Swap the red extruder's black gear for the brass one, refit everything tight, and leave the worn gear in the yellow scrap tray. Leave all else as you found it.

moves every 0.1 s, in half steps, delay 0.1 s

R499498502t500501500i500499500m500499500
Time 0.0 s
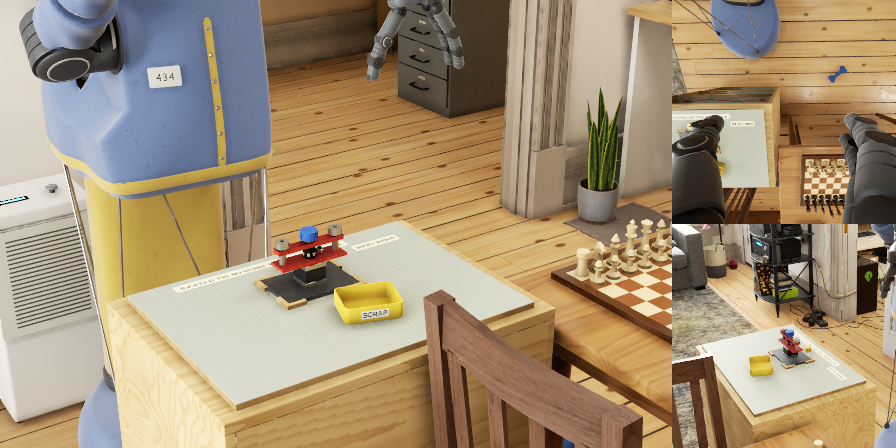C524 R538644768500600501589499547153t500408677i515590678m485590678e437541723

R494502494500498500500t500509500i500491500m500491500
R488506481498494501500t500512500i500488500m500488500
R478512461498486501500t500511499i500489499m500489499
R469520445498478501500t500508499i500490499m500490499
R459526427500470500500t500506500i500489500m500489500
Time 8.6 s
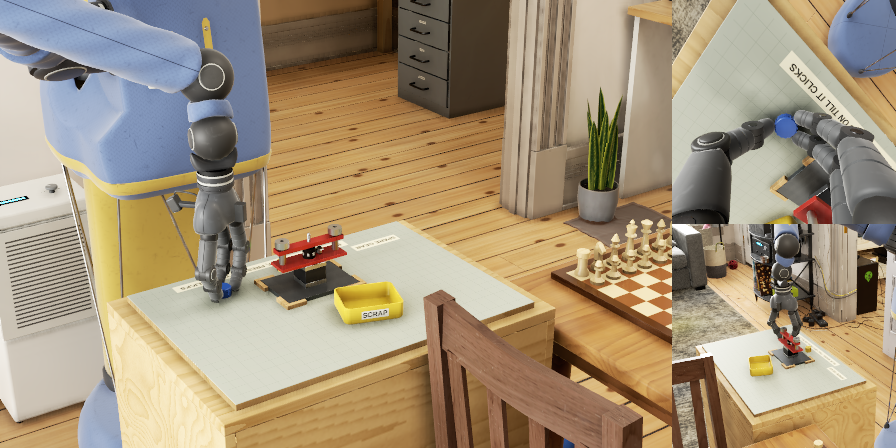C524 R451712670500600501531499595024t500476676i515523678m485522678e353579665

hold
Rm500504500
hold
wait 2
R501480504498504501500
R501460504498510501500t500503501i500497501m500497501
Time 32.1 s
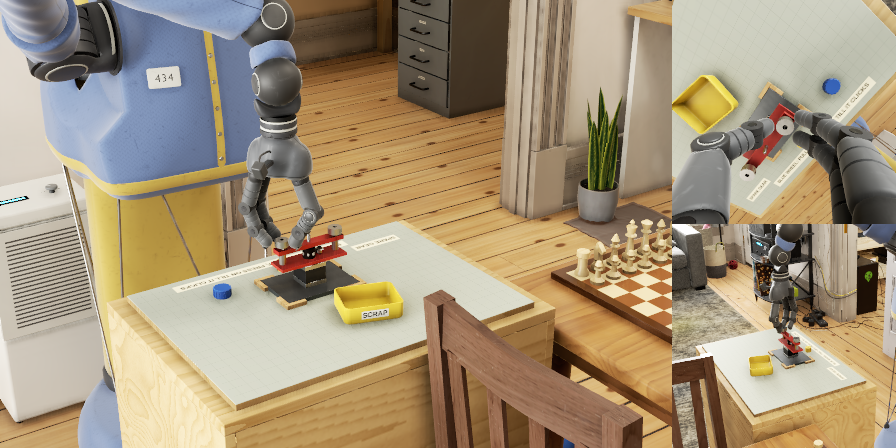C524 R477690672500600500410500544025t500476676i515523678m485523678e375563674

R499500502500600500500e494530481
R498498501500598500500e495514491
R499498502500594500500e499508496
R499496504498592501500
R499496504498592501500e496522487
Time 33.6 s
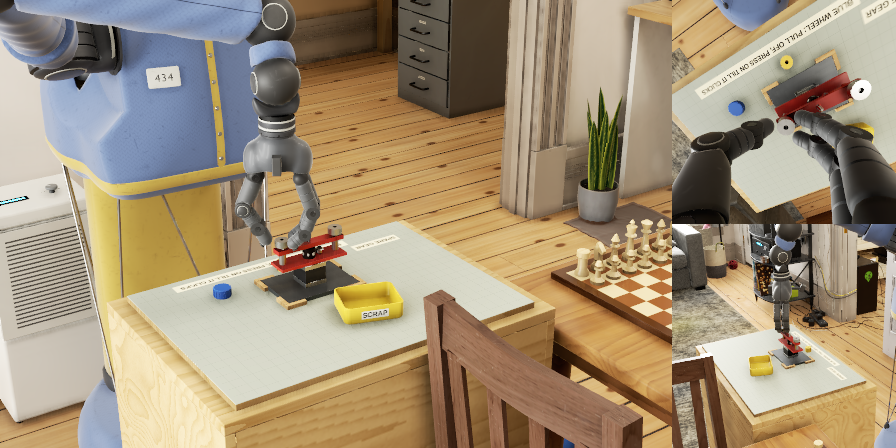C524 R476690673500600500600500491025t500476676i515523678m485523678e371579665

R501498504498592499500t500504500i500494500m500495500e497520490
R499498504498562501500t500504501i500494500m500495500
R501496504500524500500t500504501i500499500m500500499
Rt500505500i500500499m500501499
Rt500502499i500496499m500497499
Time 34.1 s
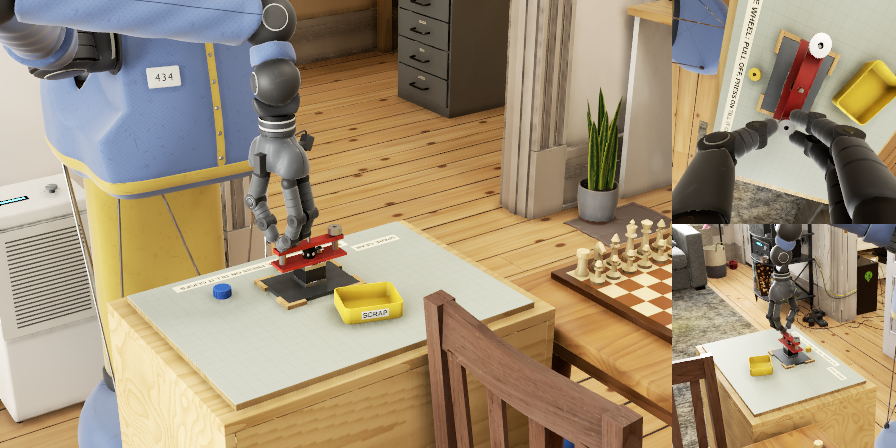C524 R476690673500600500575500434014t500481677i515517679m485518679e371582663

R501498502500496500500t500504498i500493498m500494499
R501498502500464500500t500505498i500492498m500493499
R500498500500426500500t500505498e500488506
R498496501500406500500t500506498
R498498501501404502500t500507497
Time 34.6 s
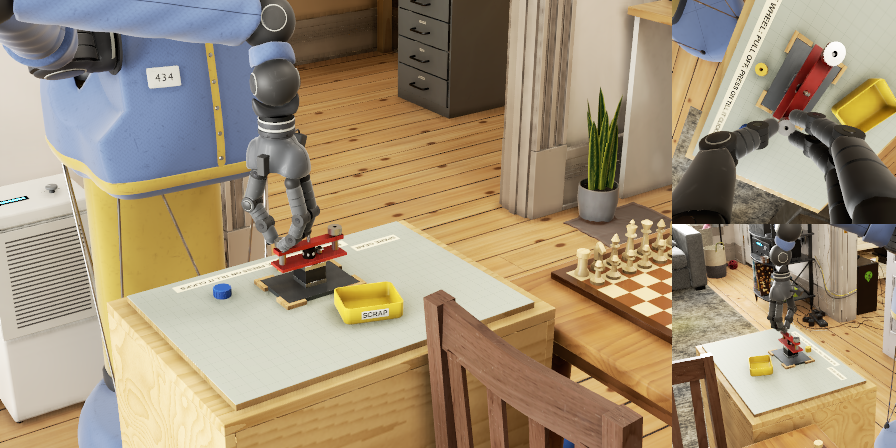C524 R476690673500600500590500456012t500482677i515516679m485516678e371581664

R500498500501404502500i500493497m500494498e505482509
R502498501500404500500t500507497i500492497
R501498502500404500500e503480510
R502498501500404500500t500508497
R502496501500402500500
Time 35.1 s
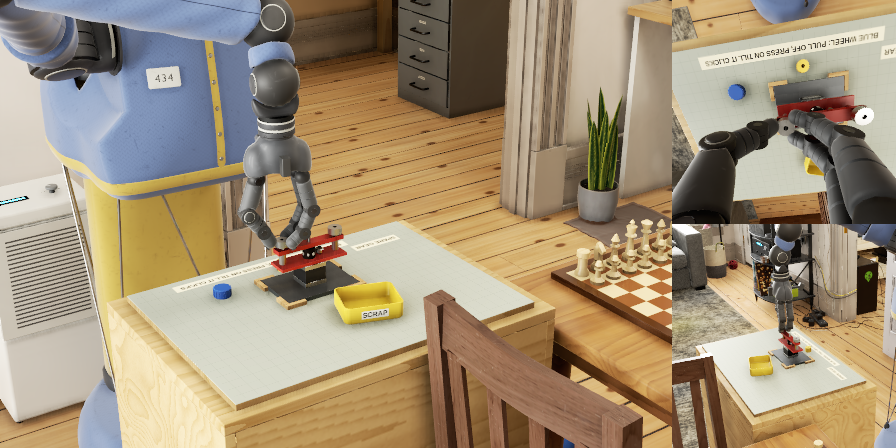C524 R476690672500600500591500542011t500482677i515515678m485516678e371576666

R502498501500402500500e507482510
R502498501501404502500
R503496503501404502500
R503498503500402500500e506480513
R503498503500400500500
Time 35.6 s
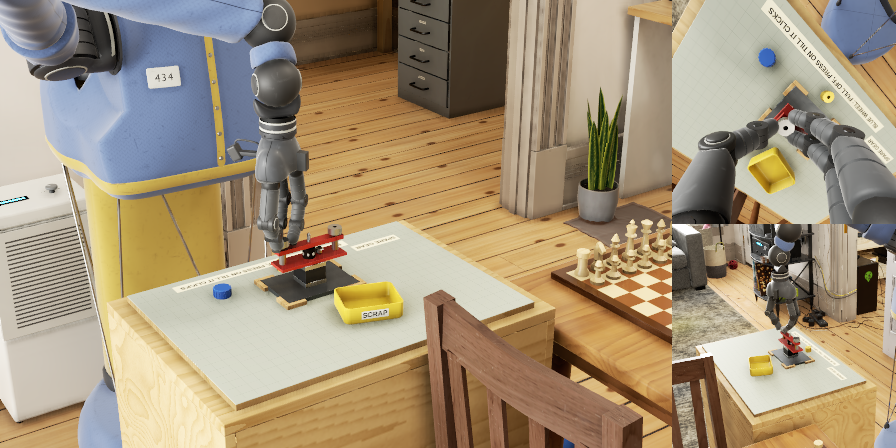C524 R476690672500600501523500597011t500482677i515515678m485516678e373570669

R503496503500400500500
R503498503500400500500e508478512
R502498506500398500500
R502496506500400500500e509476516
R502498506500400500500
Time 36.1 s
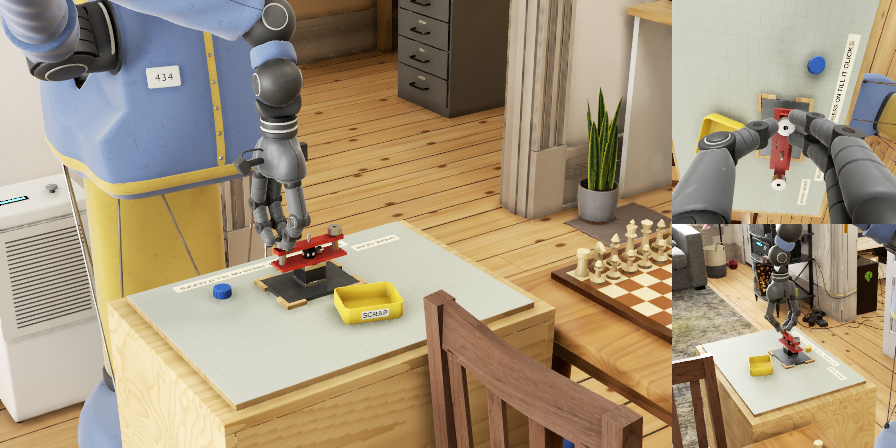C524 R477690672500600500436500577011t500482677i515515678m485516678e375563674

R502498506500398500500e512478517
R502498506501398502500
R500498506501400502500
R500498506502400499500e510476518
R498498507502398499500
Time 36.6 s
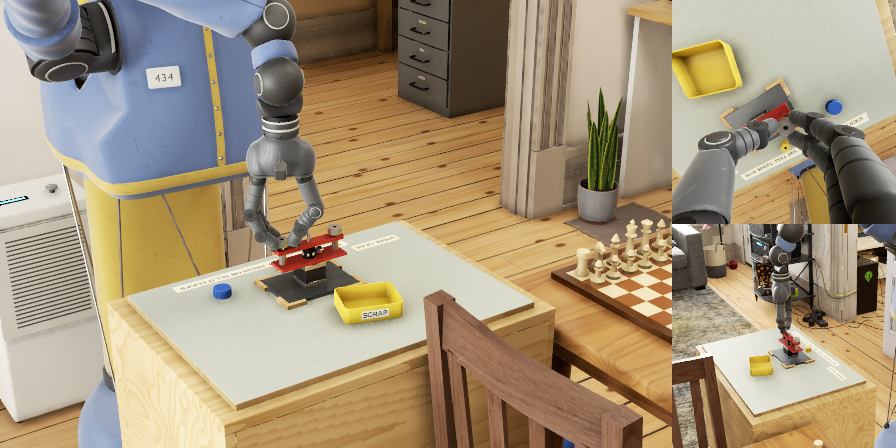C524 R477690672500600500400500494011t500482677i515515678m485515678e378556679

R498498507500398500500
R498498507500400500500e513478521
R497498505501400502500
R497498505501398502500
R497498505502398501500
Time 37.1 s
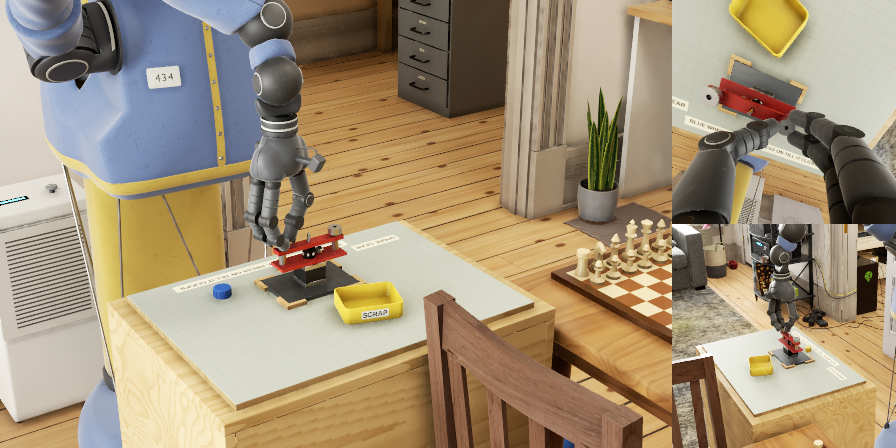C524 R477690673500600500438500422011t500482677i515515678m485515678e381548685

R495498504502400499500e513476523
R497498503500422500500
R497498503500462500500
R497498503500490500500
hold
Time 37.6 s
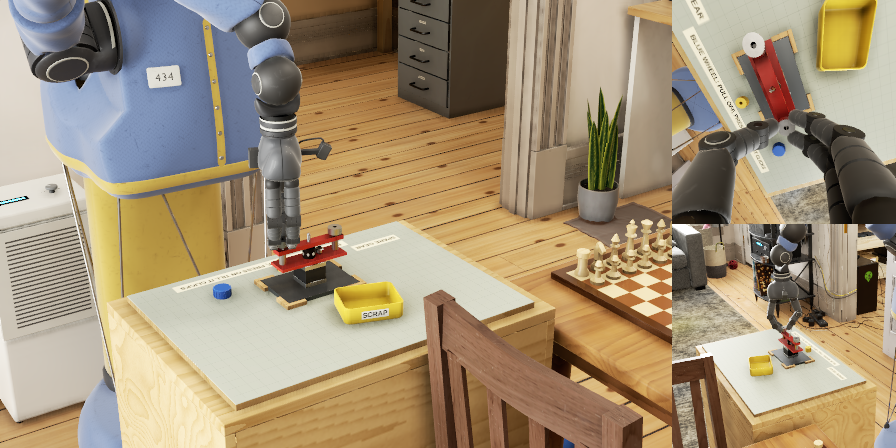C524 R477690673500600500515500401011t500482676i515515678m485516678e384542691

R499498502
R501498502500500500500
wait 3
R501498502500500500500
hold
hold
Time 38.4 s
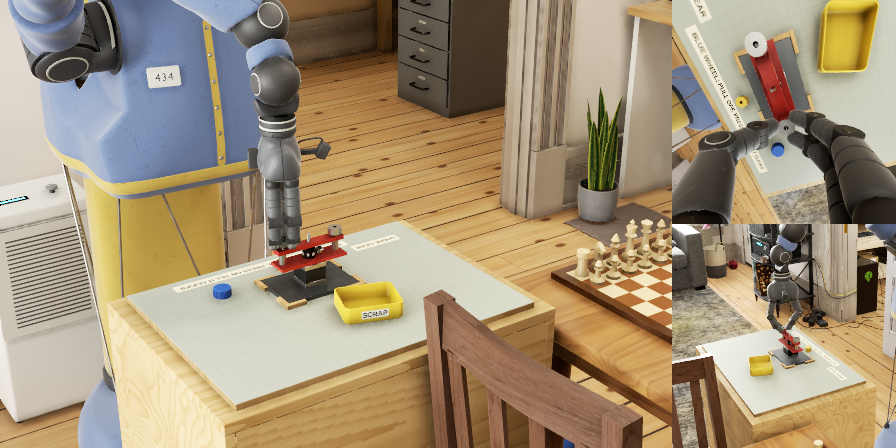C524 R477690673501600500517500401011t500482677i515515678m485516678e384542691

hold
Rt500506498i500495499m500497499
Rt500502500i500499500m500499500
Rt500499500i500501500m500501500
Rt500498500i500502500m500502500
Rt500497500i500504500m500504500
Rt500496500i500504500m500504500
hold
Rt500499500i500503500m500502500
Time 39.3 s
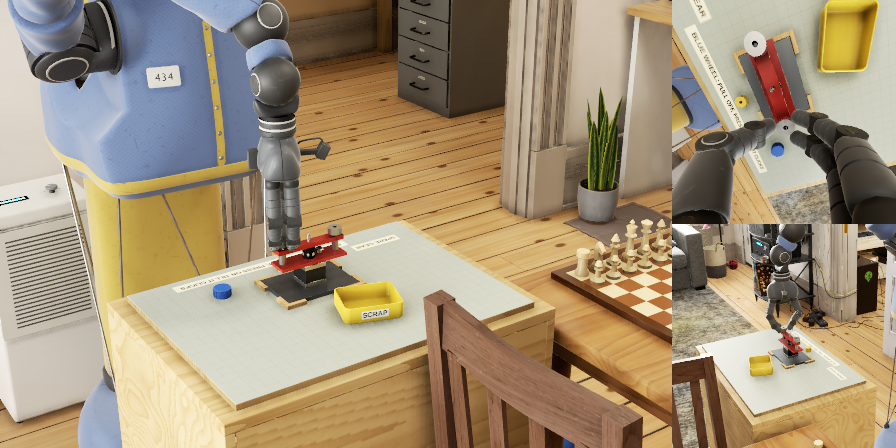C524 R477690673501600500517500401020t500478677i515520679m485520678e384542691

hold
hold
R501498504500510500500t500499500i500502500m500502500e498514486
R501498504501546502500i500501499e483542459
R501498504498580501500
R501500502498596501500
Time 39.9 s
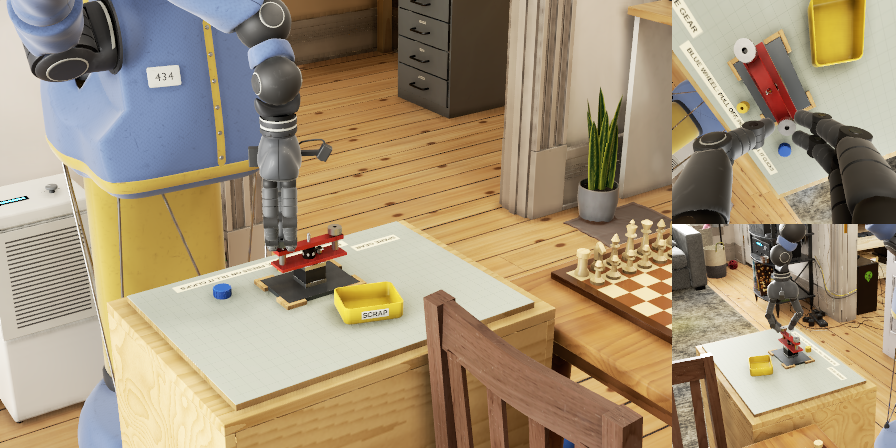C524 R477690673500600501494501400024t500476677i515523678m485522678e382546687

R503496503500600500500
R503498503500600500500
R502498501498600501500e493530477
R502498501498602501500
R504496501498600501500
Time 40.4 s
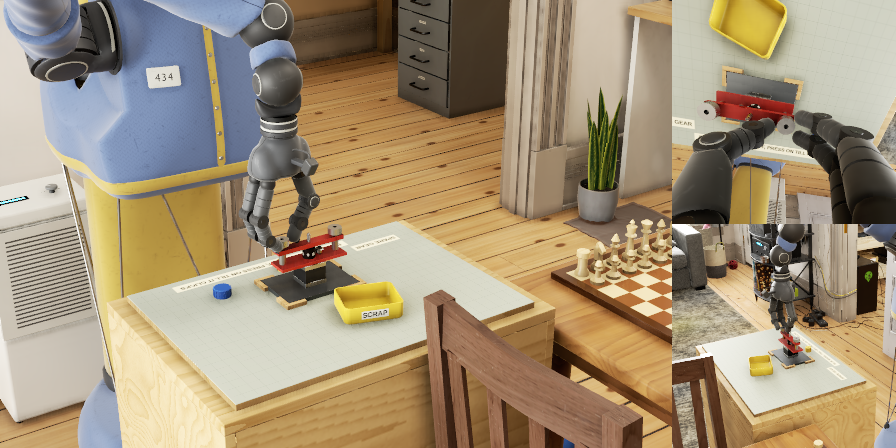C524 R477690673500600500417500444024t500476677i515523678m485523678e378555680

R502498501499600498500e493530477
R502498501499600498500
R500498500498602501500
R500498500498600501500e497530482
R500498500500600500500
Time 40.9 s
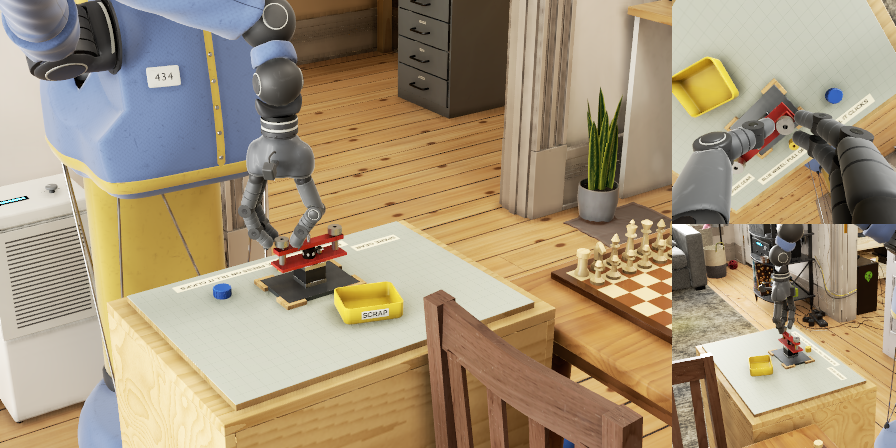C524 R477690672500600500406500534024t500476677i515523678m485523678e376562674

R499498502500600500500e493528483
R500498500498596501500
R498498501498592501500e496518489
R499498502500592500500e496510493
R499496502500596500500
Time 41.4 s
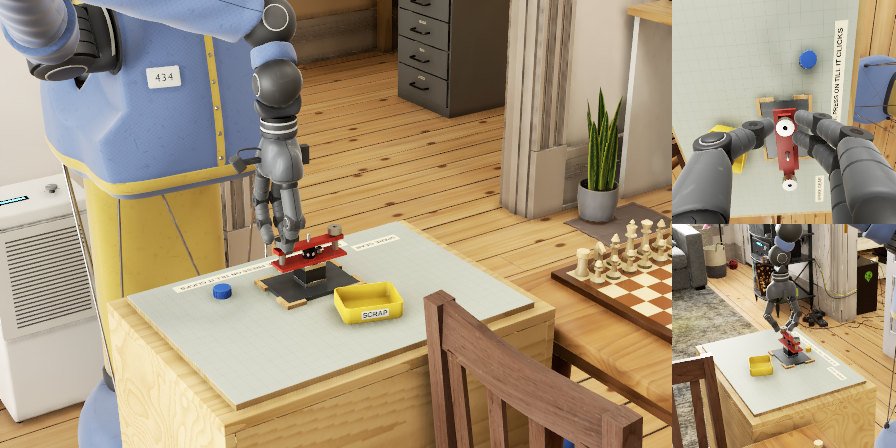C524 R477690672500600500467500595024t500476677i515523678m485523678e374568671

R499496502498598501500e494522487
R499498502498598501500
R499498504498596501500e496524487
R499498504499596498500
R499496504499596498500e492524488
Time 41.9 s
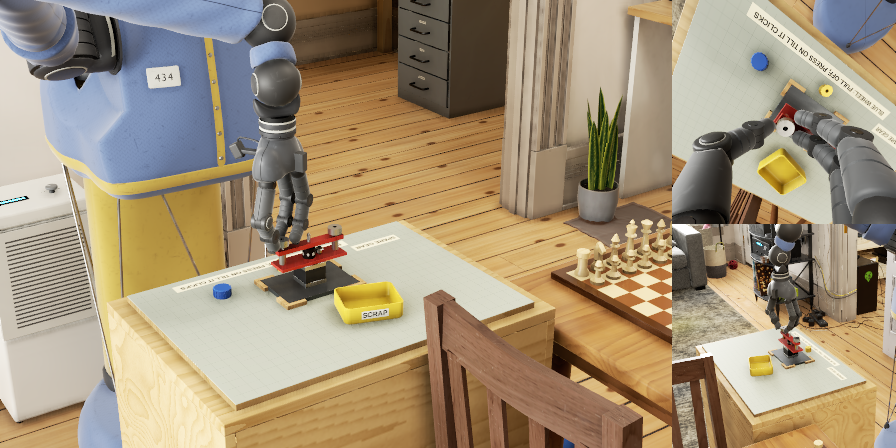C524 R476690672500600500554500584024t500476677i515523678m485523678e373572668

R499498502500598500500
R501498504500598500500e501522489
R499498504498596501500
R500498506498596501500
R500498506500596500500t500503500i500499500m500498500e496524489
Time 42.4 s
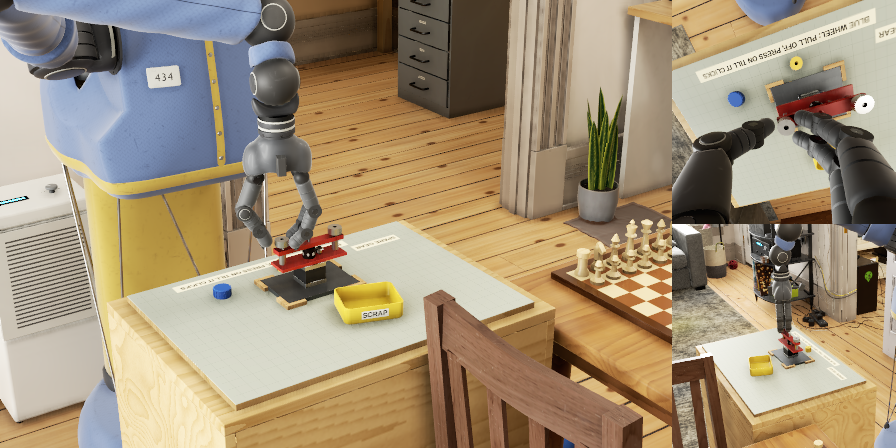C524 R476690672500600500599500511024t500476677i515523678m485523678e371578665

R501498504499596498500t500506500i500495500m500494500
R502498506500596500500t500506500e499522490
R501500504500582500500t500506500i500495500m500494500
R503496503500546500500t500506499i500495500m500500499
Rt500503499i500499500m500498499
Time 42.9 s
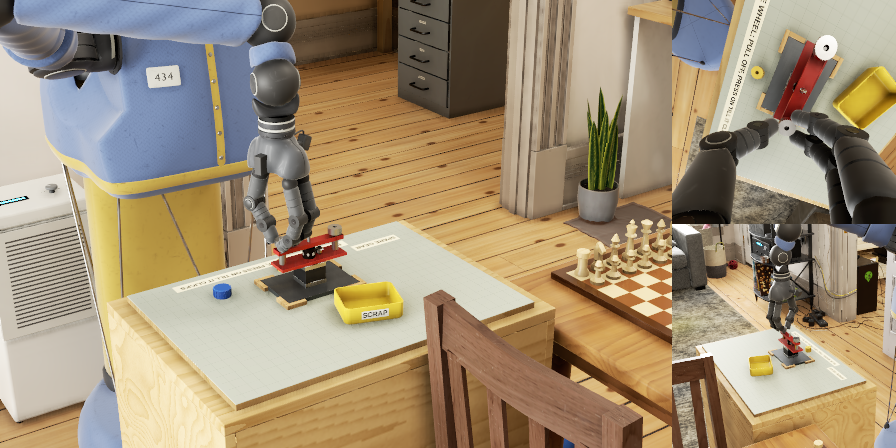C524 R476690673500600500576500436014t500482677i515518678m485518679e371583663

Rt500506497i500497499m500495498
R501498502498500501500t500508496i500495498m500493498
hold
Rt500508497i500495498
R501496502500484500500
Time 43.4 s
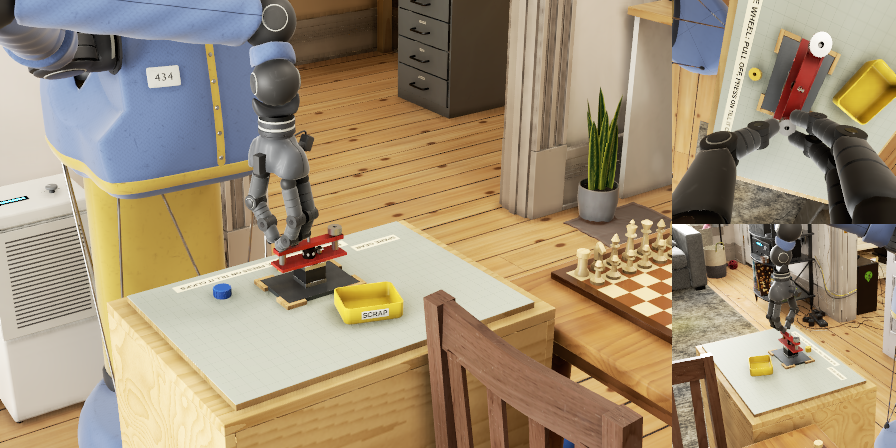C524 R476690673500600500575500434011t500483677i515517678m485517678e371583663

R501496502500448500500e499492504
R501496502500418500500
R501496502500404500500t500509497i500495498e500484508
R502496499501404502500t500510496i500494498m500494498
R502496501501404502500t500511496i500493498m500493498e502482508
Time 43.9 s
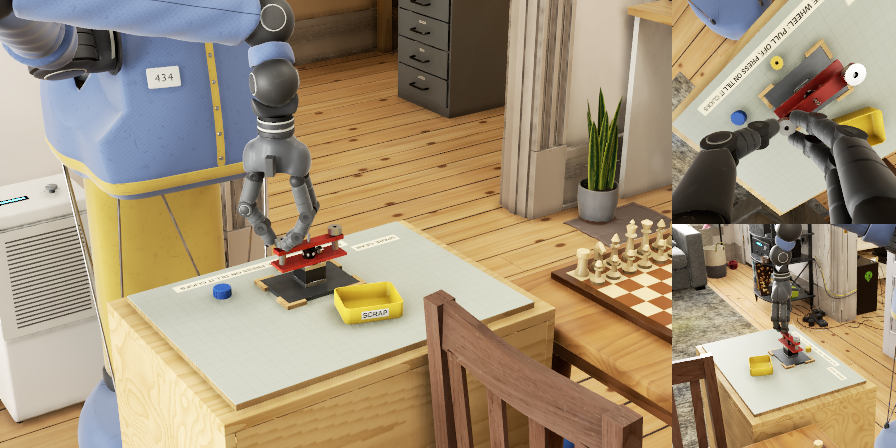C524 R476690673500600500598500480011t500483677i515517678m485516678e371580664

R502496501502404499500i500493497
R502496501502402499500m500493498e500482508
R503496503500402500500
R503496503500404500500e507480510
R503496503500404500500
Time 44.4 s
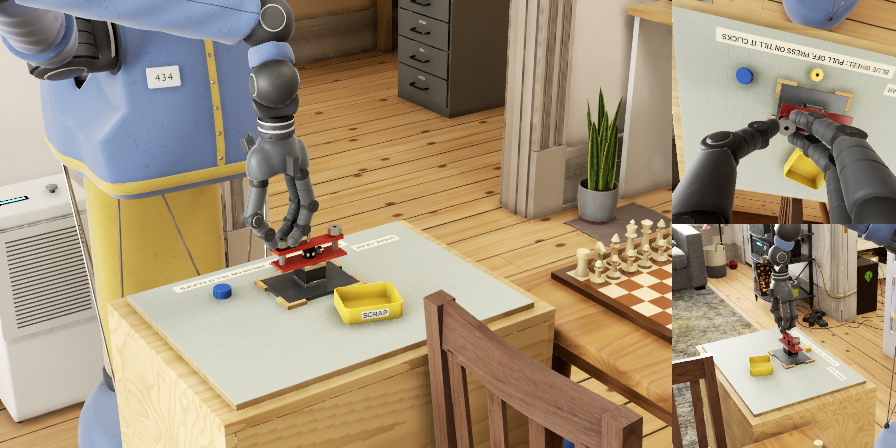C524 R476690672500600500571500570011t500483677i515516677m485516678e372575666

R503496503500402500500
R504496505501402502500e508480512
R504496505501400502500
R504496505500400500500e508476514
R502496506500398500500
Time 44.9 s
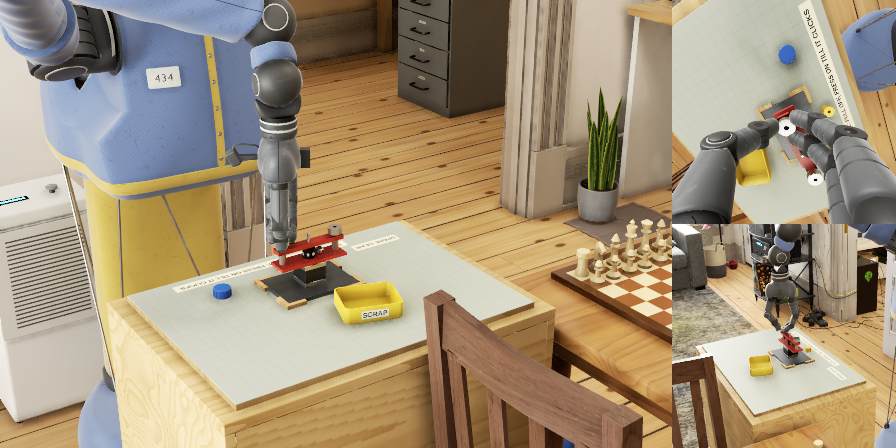C524 R477690672500600500498500600011t500483677i515516677m485516678e374569670

R502496508500398500500
R502498508501400502500e508478514
R500496508501400502500e510474518
R500496508500400500500e510474518
R500496508502398499500e507476517
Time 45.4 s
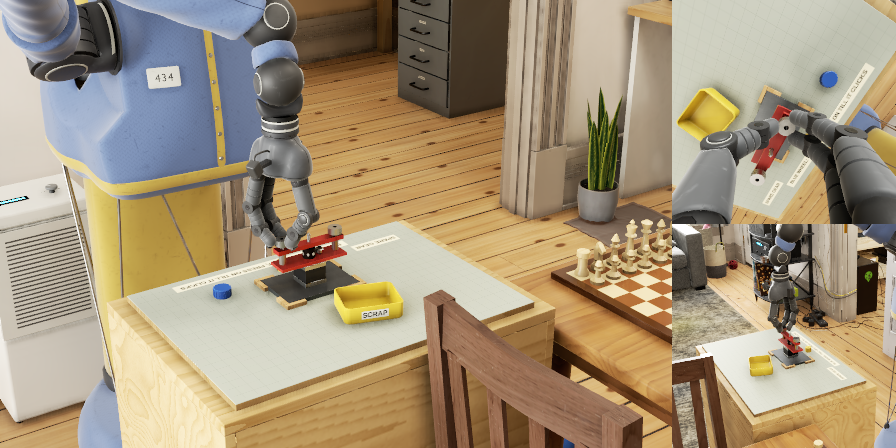C524 R477690672500600500413500550010t500483677i515516677m485516678e376562674

R500496506501398502500t500512495e509478516
R498498507501400502500
R498498507500400500500e510476518
R498498507502400499500
R498496507502400501500
